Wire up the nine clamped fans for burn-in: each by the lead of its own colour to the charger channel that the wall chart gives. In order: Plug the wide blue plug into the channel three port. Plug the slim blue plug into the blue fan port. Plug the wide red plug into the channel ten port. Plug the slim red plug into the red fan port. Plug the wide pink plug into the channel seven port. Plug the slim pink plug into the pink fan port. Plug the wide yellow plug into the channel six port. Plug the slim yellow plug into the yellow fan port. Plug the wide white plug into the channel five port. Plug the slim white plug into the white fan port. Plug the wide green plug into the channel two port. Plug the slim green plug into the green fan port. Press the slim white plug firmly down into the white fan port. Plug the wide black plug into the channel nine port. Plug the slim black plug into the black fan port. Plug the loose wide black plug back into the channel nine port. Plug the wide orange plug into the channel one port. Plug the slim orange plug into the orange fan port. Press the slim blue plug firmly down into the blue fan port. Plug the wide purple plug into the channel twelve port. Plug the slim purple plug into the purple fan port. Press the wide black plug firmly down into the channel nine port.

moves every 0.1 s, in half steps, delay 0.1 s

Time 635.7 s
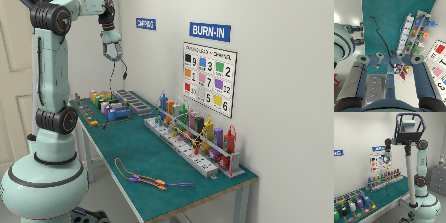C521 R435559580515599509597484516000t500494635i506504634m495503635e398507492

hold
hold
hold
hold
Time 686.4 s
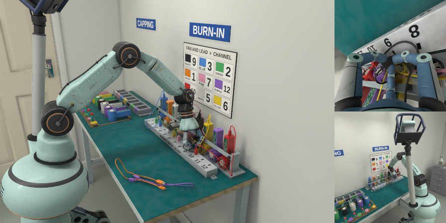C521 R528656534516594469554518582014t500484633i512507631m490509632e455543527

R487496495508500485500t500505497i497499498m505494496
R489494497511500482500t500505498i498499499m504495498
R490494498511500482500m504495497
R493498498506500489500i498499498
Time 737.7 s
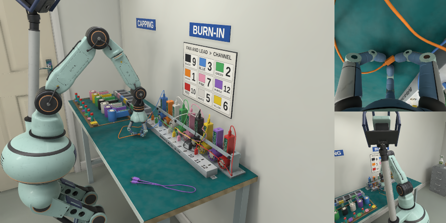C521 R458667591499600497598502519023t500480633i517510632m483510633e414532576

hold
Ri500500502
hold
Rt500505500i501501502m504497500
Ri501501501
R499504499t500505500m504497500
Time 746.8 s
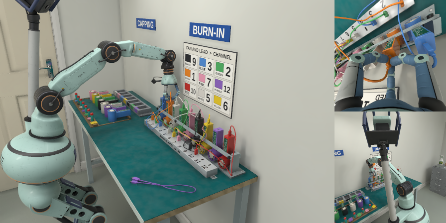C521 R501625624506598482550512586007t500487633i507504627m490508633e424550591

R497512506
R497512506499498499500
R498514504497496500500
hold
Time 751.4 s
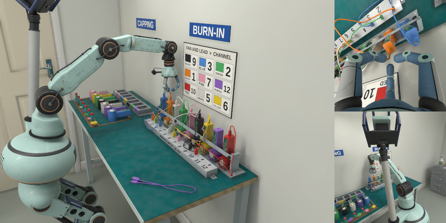C521 R501614625502600496551502586018t500483632i514509632m486508632e423546587

R506528497
R503514497
hold
hold
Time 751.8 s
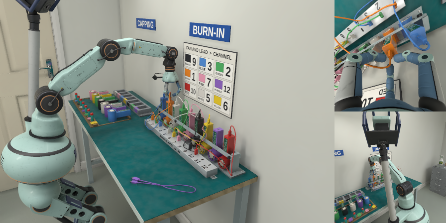C521 R502620625503600495551503586019t500482633i515508632m485508632e424547587

Rt500505500i496498500m504498500
hold
Rt500505500i496498500m504498500
Rt500504500i496498500m504498500
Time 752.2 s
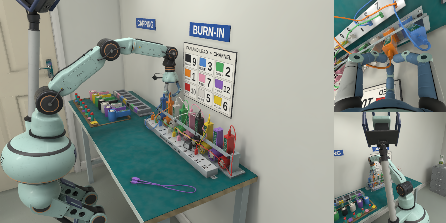C521 R502620625503600495551502586015t500484633i513508633m487508633e424547587

Rt500504500i496498500m504498500
Rt500504500i496498500m504497500
R501502501t500505500i496497500m504497500
Rt500505500i496497500m505497500
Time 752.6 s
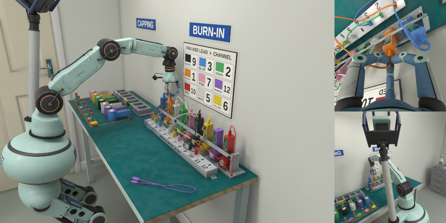C521 R502620625503600495551502586003t500491633i508505633m492505633e424547587

Rt500500499i495497500m505497500
R500502500t500500499i499499499m506497499
Rt500506496i493496495m506497495
hold
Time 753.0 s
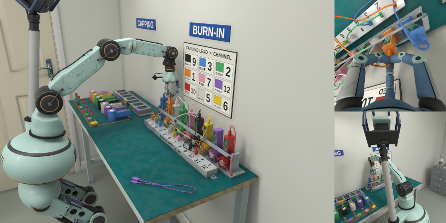C521 R502620625503600495551502586000t500490634i508503634m494502634e424547587

Ri492497494m506497494
Rt500507496i492496494m507496494
R500504500i491495494m508496494
Rt500507495i490495493m509495493
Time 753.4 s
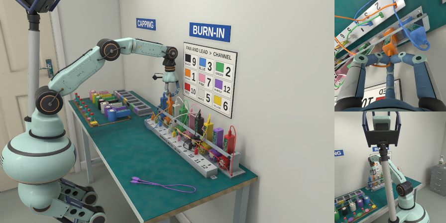C521 R502620625503600495551502586000t500492633i508504634m494503634e424547587

R500506500
R499510501t500508495i489494492m510494492
R499512501t500509494i488494491m511494491
R500514500
R500516500t500510494i487493490m512493490
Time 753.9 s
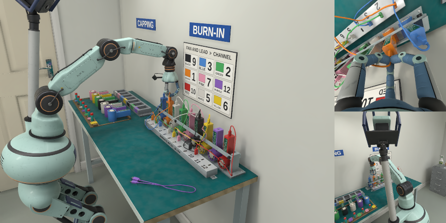C521 R502620625503600496551502586000t500492633i508504634m494504634e424547587

R500518500t500510493i486492489m513492489
R500518500
R500518500t500511492i485491488m514492488
hold
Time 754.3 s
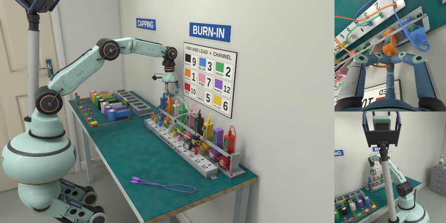C521 R502620625504600496551502586000t500492633i508504633m494504633e424547587

Rt500512492i484491487m515491487
Rt500513491i483490486m516491486
hold
R500514500t500508494i488493490m510494490
R500508500t500498498i499500496m499500496
R501504501t500491500i507504499m492505499
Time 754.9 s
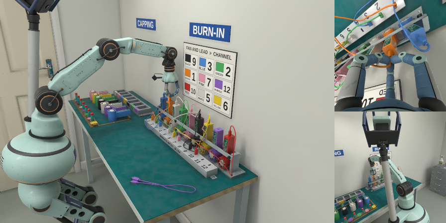C521 R502620625503600496551502586000t500492633i508504633m494504633e424546587

R501498501t500490501i508505500m490505500
R500492500t500492502i508505502m491505502
R499490499t500497500i503502501m496502501
R500480500
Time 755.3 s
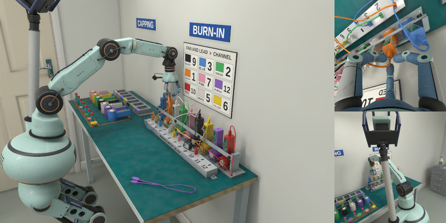C521 R502620625503600495551502586019t500482633i515509632m485508632e424547587

R500466503
R489456518
R479456539t500501500
R466472564
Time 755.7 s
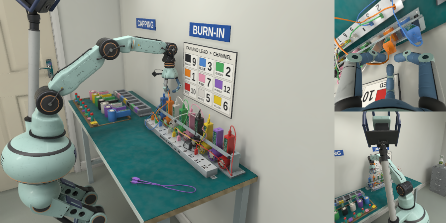C521 R501614626503600496551502586021t500481633i516509633m484509632e423546587

R457498575
R466526561
R480546535
R491548514
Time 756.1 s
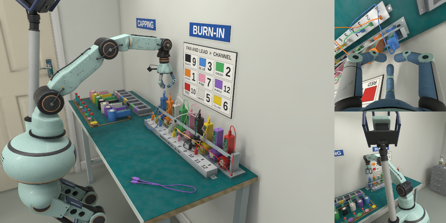C521 R493612640503600495551503586020t500482633i516509633m484509632e420547593

R497536503
R500520500
hold
hold
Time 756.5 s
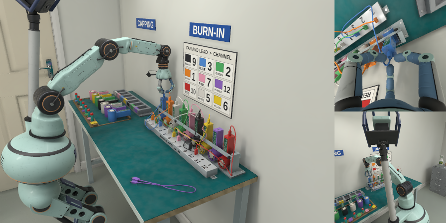C521 R492620642503600495551503586020t500482633i516509633m484509632e420548595

Rt500505500i496497500m504498500
R500502500
Rt500505500i495497500m504498500
Rt500504500i495498500m504498500
Rt500504500i495498500m504498500
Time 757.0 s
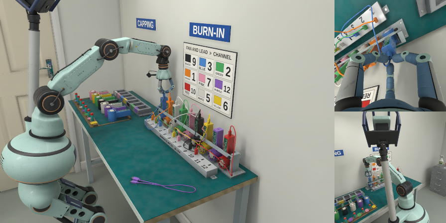C521 R492620642503600495551502586011t500487633i512506633m488507632e420548595

Rt500505500i495497500m504498500
Rt500505500i495497500m504497500
Rt500500499i499499499m504497500
Rm504497500
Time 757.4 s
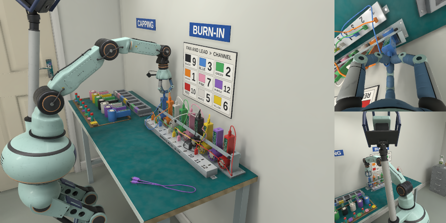C521 R492620642503600496551502586002t500491634i507505634m492505633e420548594

Rm505497500
Rm505498499
Rt500503498i496498497m503499497
Rt500505497i494497496m504498496
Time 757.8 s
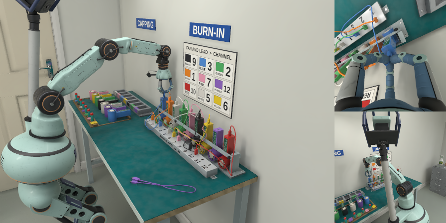C521 R492620642503600496551502586001t500490633i508504633m495502633e420548595

Ri493497496
Rt500505497i493496495m505497496
R501502499i492496495m506497495
R501504499t500506496i491495494
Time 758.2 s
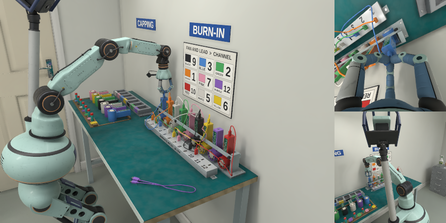C521 R492620642503600496551502586000t500490633i508504633m495503633e420548595

R500508497m507496494
R500510497t500507496i490495493m508495494
R501512499t500507495i489494492m509495493
R501514499t500508495m509495492
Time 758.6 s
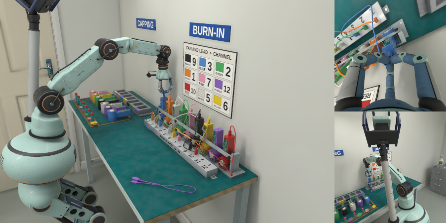C521 R492620641503600496551502586000t500490632i508504633m495503632e420547594

R501514499i488493492m510494492
R501516499t500509494i487493490m511494491
hold
Rt500510494i486492490m512493490
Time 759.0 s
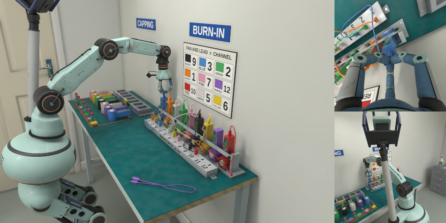C521 R492621641503600496551502586000t500491632i508505632m495503632e420547594

hold
Rt500511493i485491488m513492489
R501514499
R501512499t500503499i493496497m504497498
R501508499t500484509i512507508m485508508
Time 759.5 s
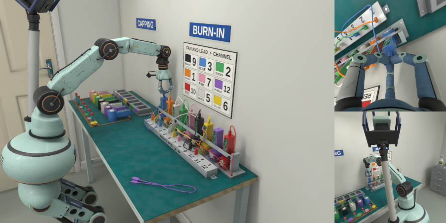C521 R492621641503600496551502586000t500491632i508505632m495503632e420547594

R501504499t500473511i526515511m471517512
R500500500t500470510i529517511m469519511
R500496500i519511505m480512505
R500490500t500492501m492505501
